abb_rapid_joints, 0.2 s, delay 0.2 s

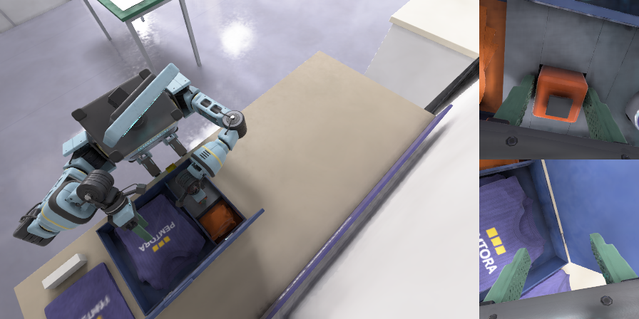R joints 149 40 -74 102 84 -101 -29, 557 -197 1137, 57 -1 -82, 82 0 57, 70. L joints 129 14 -94 99 95 -87 -6, 470 3 847, 0 0 -100, -100 0 0, 57. Torso joints 306. Base. Camera 871 -13 1850, -37 25 -89, 66 75 -6
T_ROB_R: MoveAbsJ [148.5,39.9,-74.1,101.8,84.2,-101.3,-29.5], vmax, fine, tool0;
T_ROB_R: g_MoveTo 69.9;
T_ROB_L: MoveAbsJ [129.2,14.4,-93.9,98.8,95.0,-86.6,-5.8], vmax, fine, tool0;
T_ROB_L: g_MoveTo 56.5;
Set_torso [305.8];
Set_base [0.0,0.0,0.0];

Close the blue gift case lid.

T_ROB_L: MoveAbsJ [129.6,14.4,-93.5,98.8,95.5,-87.1,-5.8], vmax, fine, tool0;
T_ROB_L: g_MoveTo 62.0;
Set_base [-0.1,0.1,0.0];
